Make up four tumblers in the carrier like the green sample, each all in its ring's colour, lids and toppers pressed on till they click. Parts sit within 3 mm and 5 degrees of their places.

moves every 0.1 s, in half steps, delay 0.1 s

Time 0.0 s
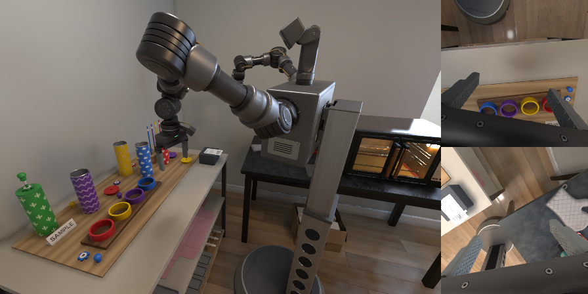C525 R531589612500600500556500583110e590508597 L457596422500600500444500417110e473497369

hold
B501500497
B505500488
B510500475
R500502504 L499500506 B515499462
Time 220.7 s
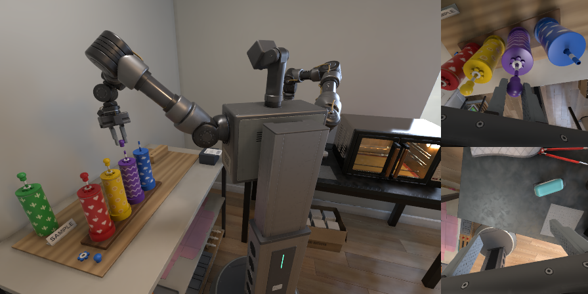C525 R614606590500600500597500524110e648525540 L394591454517597483569500572024e419501417

hold
hold
hold
L502498499
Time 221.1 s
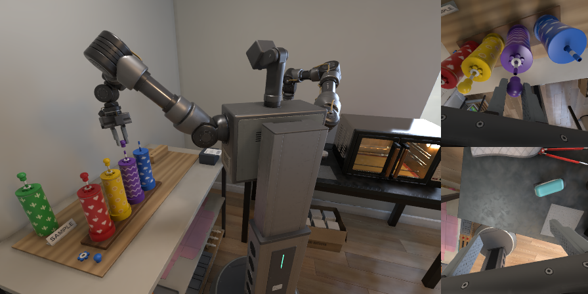C525 R613606591500600500597500524110e648525540 L395591454518597483569500572024e419501417

hold
L500506500
L500514500
L501520497
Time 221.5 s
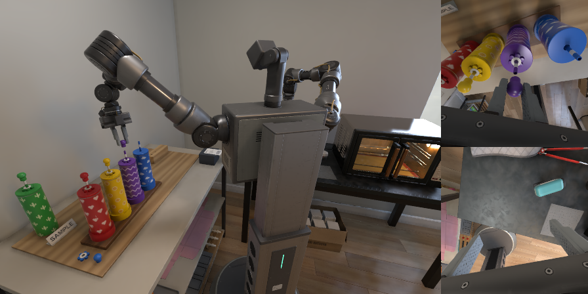C525 R614606590500600500597500524110e648525540 L395591454517597483569500572024e419501417

L501518497
L501514497
L500512500
L500512500
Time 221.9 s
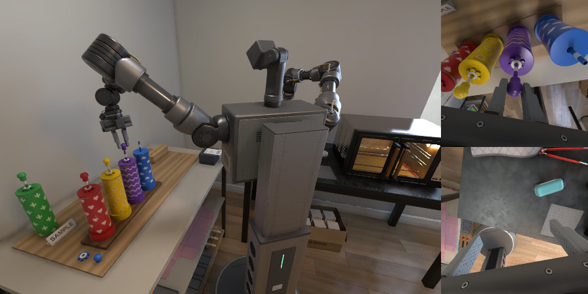C525 R613606590500600500597500524110e648525540 L395595453518597483569500572024e417503416

L500512500
L500510500
hold
hold
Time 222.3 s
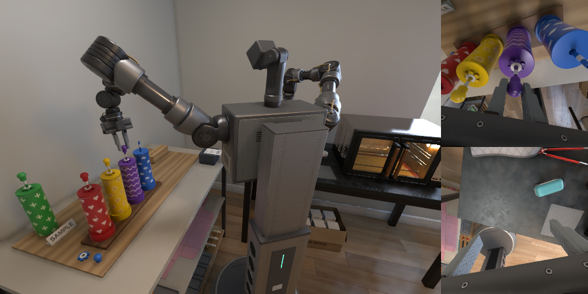C525 R614606591500600500597500524110e648525540 L395597453517597483569500572024e416505416

hold
L500504500
L500512500
L498516501
L498516501
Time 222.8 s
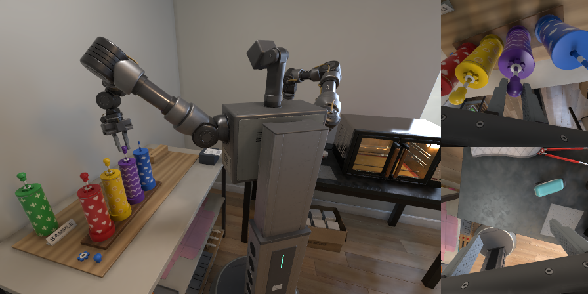C525 R614606590500600500597500524110e648525540 L395598453518597483569500572024e415506416

hold
hold
hold
L499506498
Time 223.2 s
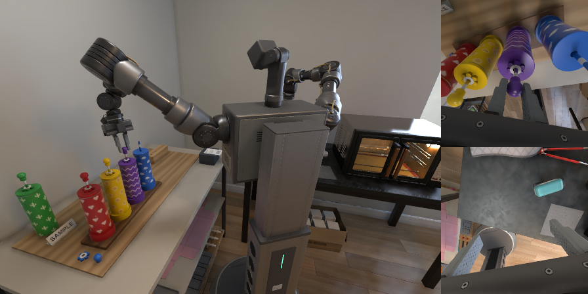C525 R614606590500600500597500524110e648525540 L395599454517597483569501572024e415506416

L499504498499500498513
L500502500
L500502500
hold
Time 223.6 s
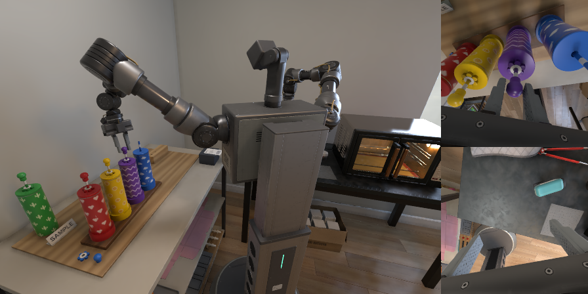C525 R614606590500600500597500524110e648525540 L395599454518597482569501572036e415506416

L502496499
L502476499
L499456498503500501514
L494448494503502501500
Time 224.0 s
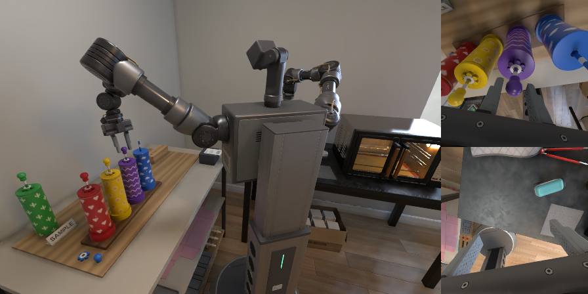C525 R613606590500600500597500524110e648525540 L395598453518597482569500572037e415505416

L488454484503504501500
L466470462505510504500
L445488440510516505500
L431498423513522506500
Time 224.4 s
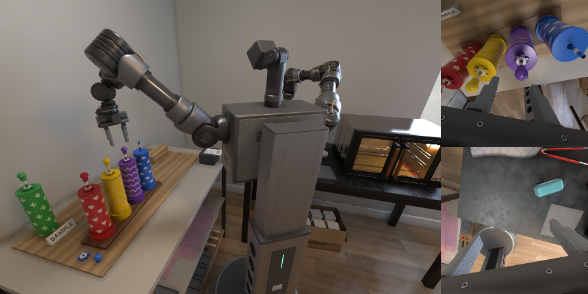C525 R614606591500600500597500524110e648525540 L392589450516598485571499570051e421500414

L430502414514524507500
L439502409515524509500
L451500401515526509500
L462498396515526509500
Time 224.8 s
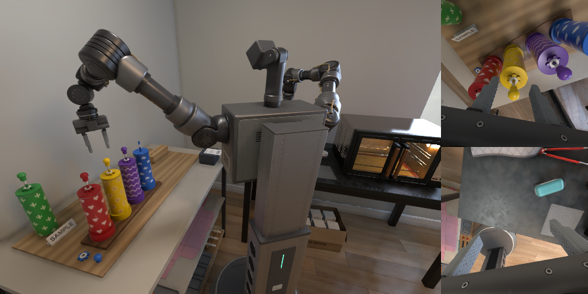C525 R613606590500600500597500524110e648525540 L378589433510599493582496558051e423502403

L470498394516526511500
L474500393516526511500
L480500394515526509500
L492500396514526507500
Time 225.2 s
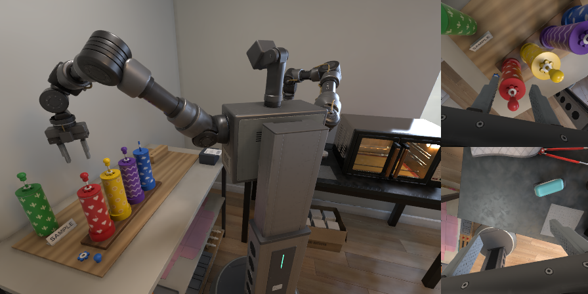C525 R614606590500600500597500524110e648525540 L372588412503600504591496541051e430504389

L507506400513524509500
L515526419510518508500
L515552443508512505500
L511580462504508502500
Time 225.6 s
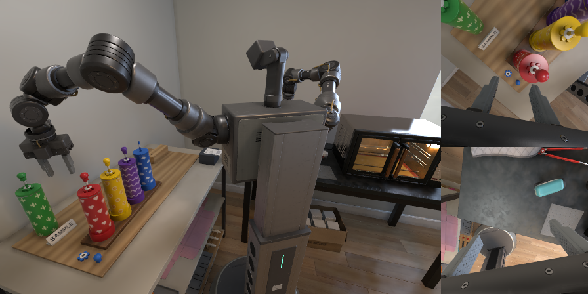C525 R614606590500600500597500524110e648525540 L372591392499599514597498525051e437507378

L505600475504506502500
L503610482
L504610483501504502500
L505608482501504502500
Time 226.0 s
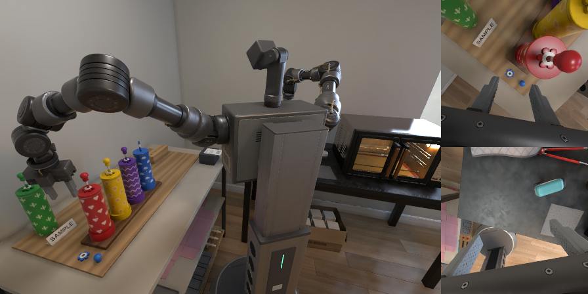C525 R613606590500600500597500524110e648525540 L374610385498599517598498520051e436517368

L507608481503504501500
L507610481503504501500e482574471
L505610482502504503500e484576475
L505606482502504503500e485570481
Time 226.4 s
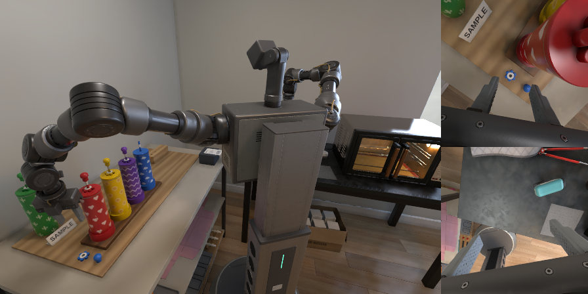C525 R614606591500600500597500524110e648525540 L375633381498598519598499517051e432532363

L505600482501504502500e484568486
L505578485
L503556491501502502500
L501528494
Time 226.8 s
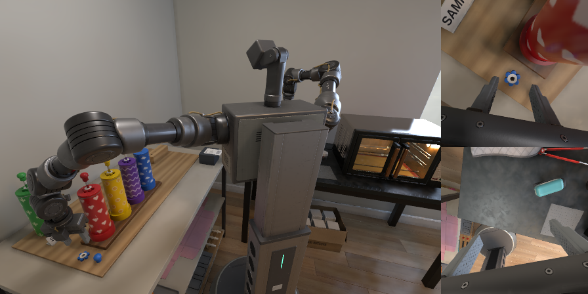C525 R613606590500600500597500524110e648525540 L376653378497598520599499515051e428545360

hold
hold
hold
hold
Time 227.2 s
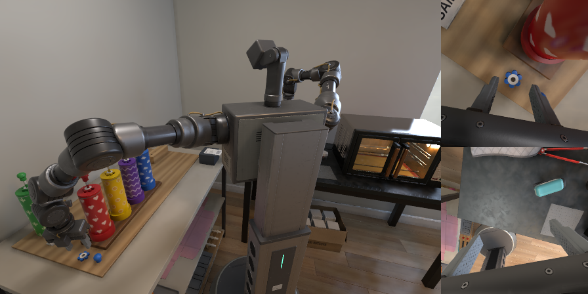C525 R614606590500600500597500524110e648525540 L376657378497598521599500514051e428548359

L500520500
L500542500
L498552501499502498500
L498548501
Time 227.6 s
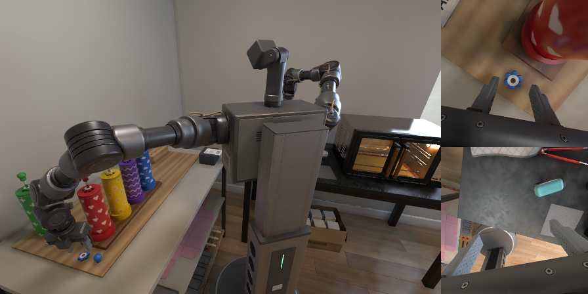C525 R614606590500600500597500524110e648525540 L376661378497598521599500514051e427551360

L498536501
L500520500
hold
L502502499
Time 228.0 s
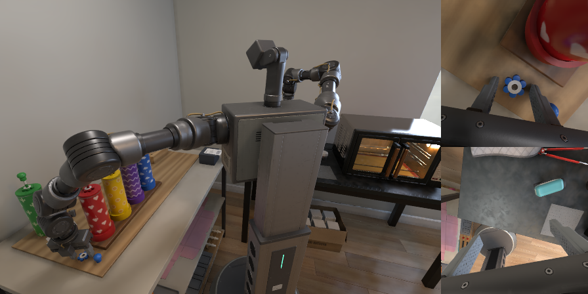C525 R613606590500600500597500524110e648525540 L375668378498598520599499513051e424556361

hold
L500500500500500500479
hold
hold
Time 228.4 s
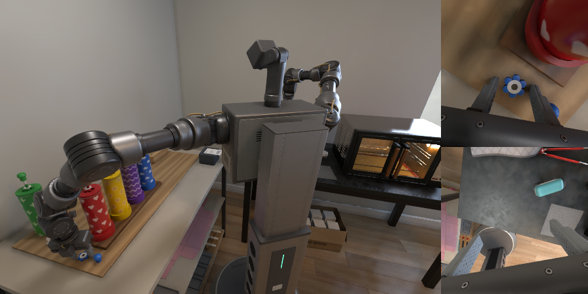C525 R614606590500600500597500524110e648525540 L376669378498598520599500513051e424557361

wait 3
L500500500500500500495
hold
hold
L500476500
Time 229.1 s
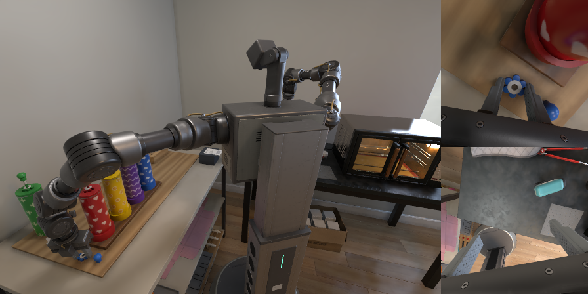C525 R613606590500600500597500524110e648525540 L376669378498598520599500514034e424556361

L499450503e516468492
L499420506
L500402512
L498390516500502500500
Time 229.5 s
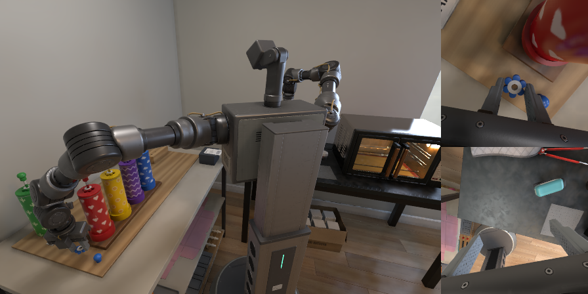C525 R613606590500600500597500524110e648525540 L375657378497598520599500514034e427550360

L497388518
L496386519
L497388518502502499500e526430514
L497390518e524436515
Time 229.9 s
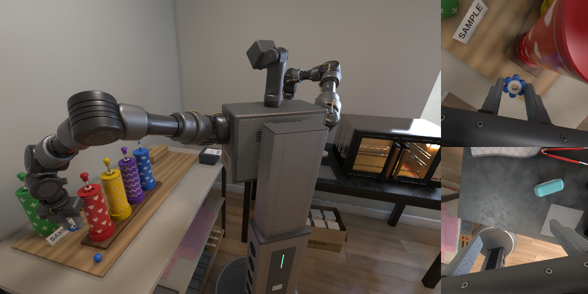C525 R613606590500600500597500524110e648525540 L375634382497598520599500513034e431534362

L497388518e525434520
L497388518500502500500e523434525
L497390518
L497390521500502500500
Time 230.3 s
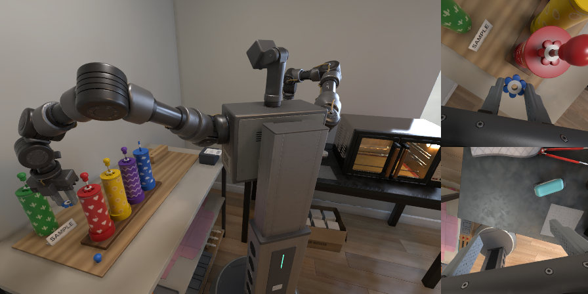C525 R614606590500600500597500524110e648525540 L374611386498598520599500511034e436520366

L496394527502502499500
L493414545502506499500
L488436567500508500500
L488466589500510500500
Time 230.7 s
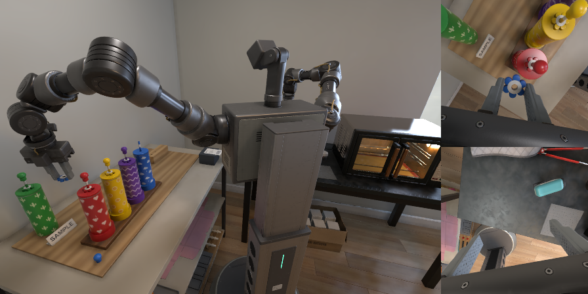C525 R614606590500600500597500524110e648525540 L373591393498598520600500508034e440508374

L489490605502510499500
L500500612502510499500
L512502611500512500500e474512512
L522500612501512502500e468530499
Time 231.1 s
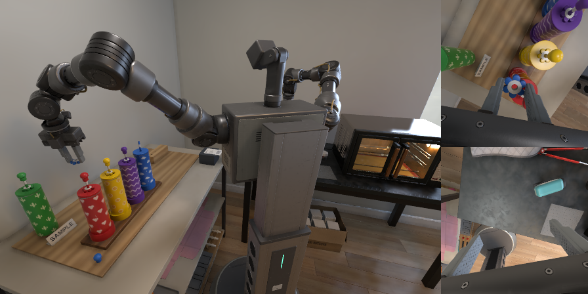C525 R613606591500600500597500524110e648525540 L372588414500598520600500501034e435505382

L528500610503512501500e463532502
L529500608502512499500e464518518
L529500608500512500500e464506533
L533500607500512500500
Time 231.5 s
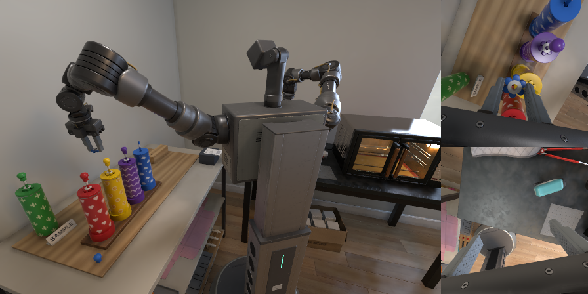C525 R614606590500600500597500524110e648525540 L378588437501598520600500493034e428509383

L541500604502512499500
L553502597502512499500
L564506592502512499500
L566512588502510499500
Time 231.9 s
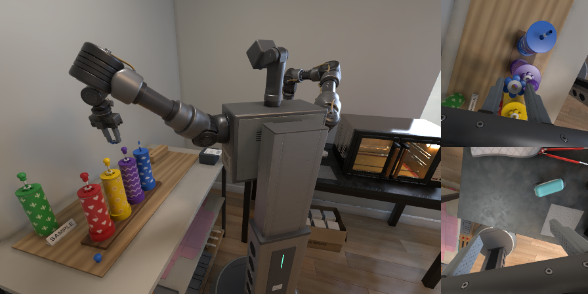C525 R614606591500600500597500524110e648525540 L387589458503598520599500484034e422509392

L563518583502510499500
L550518563500508500500
L535514544500506500500
L520506523
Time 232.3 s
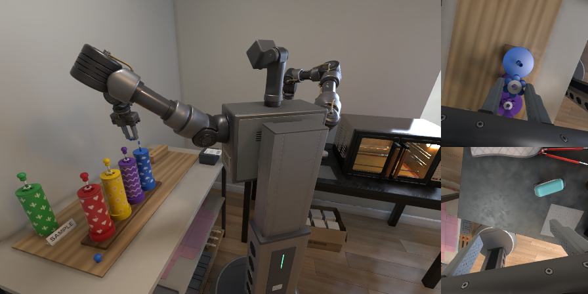C525 R613606591500600500597500524110e648525540 L398592474504598519598500478034e417510400

L507502507
hold
hold
hold
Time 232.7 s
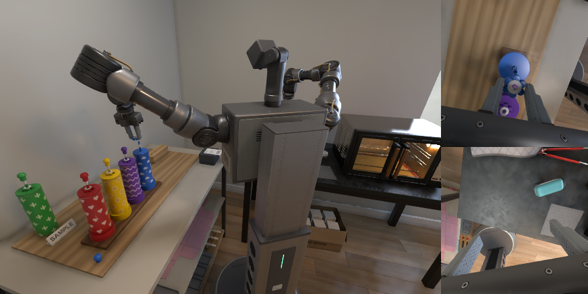C525 R614606590500600500597500524110e648525540 L400593475505598520597500477034e415510402

hold
L504506517
L505512530
L504518528
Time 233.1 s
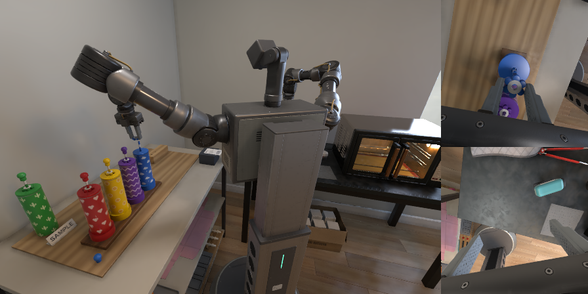C525 R614606590500600500597500524110e648525540 L400593477505598520597500477034e415510403

L503518515
L502516503
L501512497
L501512497
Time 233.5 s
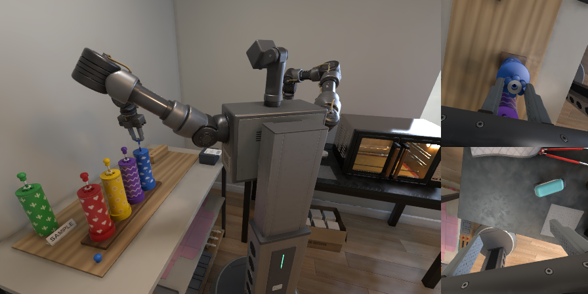C525 R613606591500600500597500524110e648525540 L401597480505598519597500477034e412512407

L500512500
hold
L501504502
hold
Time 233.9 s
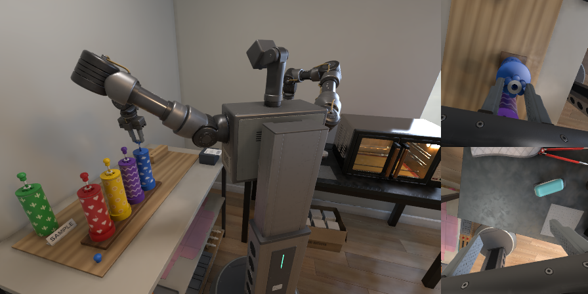C525 R613606591500600500597500524110e648525540 L401599480505598519597500477034e411513407

hold
hold
L500522500
L500542500
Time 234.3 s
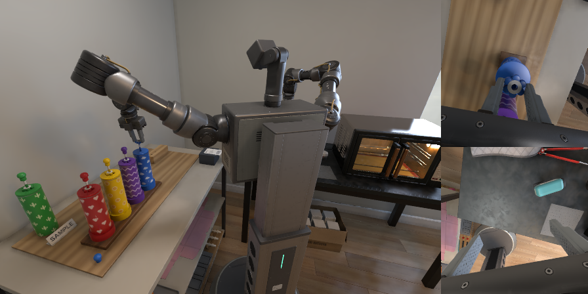C525 R614606590500600500597500524110e648525540 L401599480505598520597500477034e411513407

L500552500
L499546498
L499534498
L502520499
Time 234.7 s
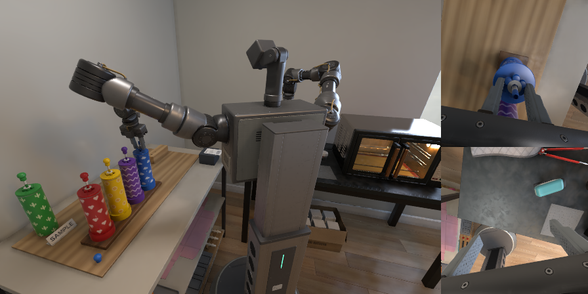C525 R613606591500600500597500524110e648525540 L401609480505598520597500477034e407519408

hold
hold
hold
hold
L498500501500500500513
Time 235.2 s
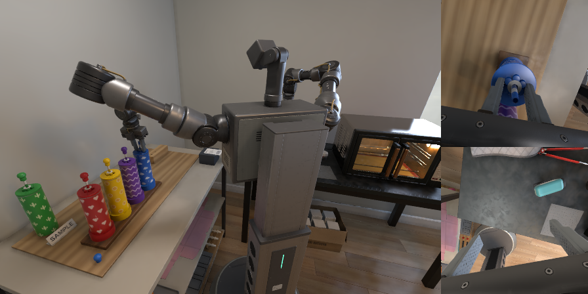C525 R614606590500600500597500524110e648525540 L401611480505598520597500477034e406520408

hold
L500500500
hold
hold
hold
